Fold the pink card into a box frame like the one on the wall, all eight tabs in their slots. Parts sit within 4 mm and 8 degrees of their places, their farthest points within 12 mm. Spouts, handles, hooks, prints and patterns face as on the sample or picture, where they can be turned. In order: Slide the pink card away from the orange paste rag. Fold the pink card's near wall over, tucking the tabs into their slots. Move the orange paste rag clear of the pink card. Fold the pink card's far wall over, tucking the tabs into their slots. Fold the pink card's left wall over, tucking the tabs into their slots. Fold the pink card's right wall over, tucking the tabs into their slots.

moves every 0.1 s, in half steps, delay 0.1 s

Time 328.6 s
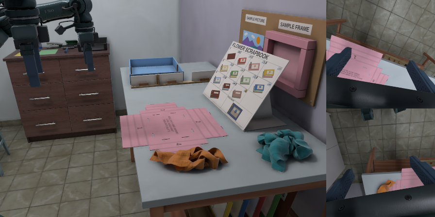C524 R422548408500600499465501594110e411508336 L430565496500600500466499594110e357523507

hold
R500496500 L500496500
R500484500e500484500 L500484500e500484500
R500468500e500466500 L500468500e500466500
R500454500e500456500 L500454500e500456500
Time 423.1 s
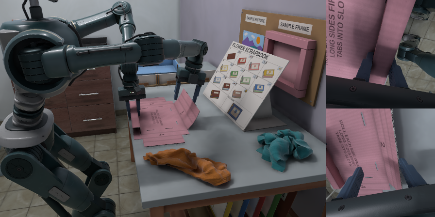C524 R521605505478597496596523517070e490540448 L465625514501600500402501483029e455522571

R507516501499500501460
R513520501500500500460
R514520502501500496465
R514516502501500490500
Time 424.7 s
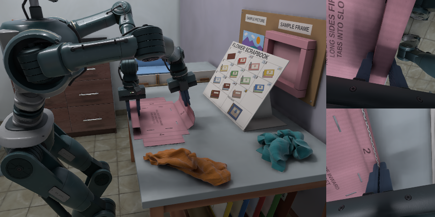C524 R524611506530595505594469516001e491533436 L465625514501600500402501483029e455522571

R487530493507500452500
R504518496505500469500
R525514499501500493500
R542516502497500509500
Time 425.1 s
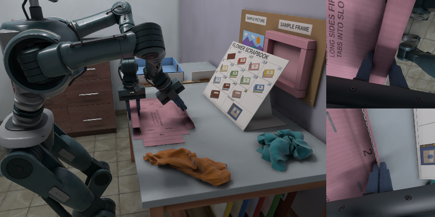C524 R522615506559580511579440514001e490531436 L465625514501600500402501483029e455522571

R547526503499500499500
R538534500502500483500
R521532498502500483500
R508518497501500490500
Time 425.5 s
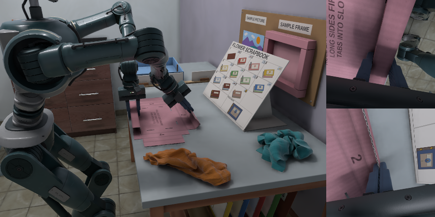C524 R530618507563577512576436513001e491535438 L465625514502600500402501483029e455522571

R493488493e498486496
R476462491499500501500e495462487
R460454487499500504500e494458483
R450460486499500507500
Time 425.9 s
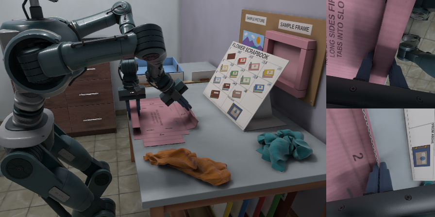C524 R526613507565575512574434513001e490532438 L465625514502600500402501483029e455522571

R457476487497500509500
R473490491497500509500
R500500497499500507500
R523508502499500507500
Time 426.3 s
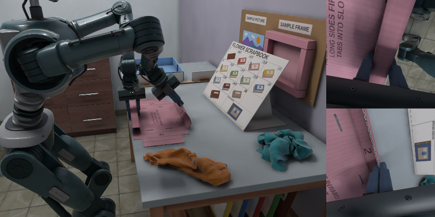C524 R518609505560579511578439514001e489527435 L465625514502600500401502483029e455522571

R533514503
R533518503499498504540
R520514502499498504540
R508508500499500501540
